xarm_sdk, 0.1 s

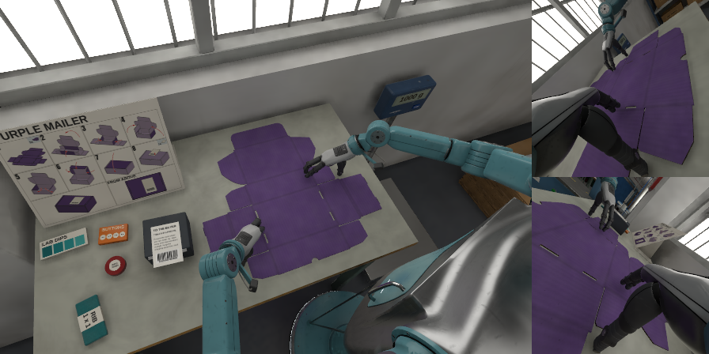R 501 -149 19, 7 12 -99, 47 87 14, 96, tips 15 -13 123, 21 106 124, 4 106 125. L 433 192 18, 6 -12 -99, -47 87 -14, 96, tips 15 13 123, 21 -106 124, 4 -106 125. Base. Camera 194 362 881, 40 -34 -85, -58 -81 5
right.set_servo_cartesian([501.2, -149.0, 18.8, 171.7, 0.3, 151.8])
right.set_gripper_position(850)
right.move_thumb(15.1, -12.5, 122.9)
right.move_index(21.2, 105.7, 124.2)
right.move_middle(4.1, 106.3, 125.3)
left.set_servo_cartesian([433.1, 191.5, 18.0, -172.2, -0.1, -151.8])
left.set_gripper_position(850)
left.move_thumb(15.5, 13.4, 122.6)
left.move_index(21.2, -105.7, 124.2)
left.move_middle(4.1, -106.2, 125.3)
base.move(0.0, 0.0, 0.0)

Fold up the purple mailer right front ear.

right.set_servo_cartesian([497.8, -144.3, 18.9, 170.9, 0.1, 151.9])
right.move_thumb(15.0, -12.0, 123.1)
right.move_index(21.2, 105.6, 124.3)
left.set_servo_cartesian([435.7, 187.1, 17.1, -171.1, -0.2, -152.0])
left.move_thumb(14.8, 10.6, 123.6)
base.move(0.0, -0.1, 0.0)
